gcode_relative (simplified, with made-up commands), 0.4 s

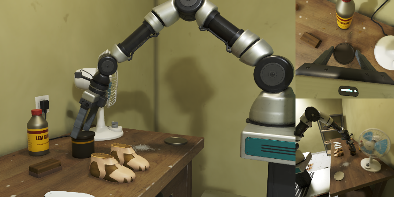R 672 143 974, 40 9 -91, 22 -98 0, 92. Camera -40 1036 1256, 43 -89 -14, -90 -44 0

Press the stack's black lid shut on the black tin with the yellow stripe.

G91 G1 X0.0 Y0.0 Z2.9 A0.0 B0.0 C0.0 S81.5
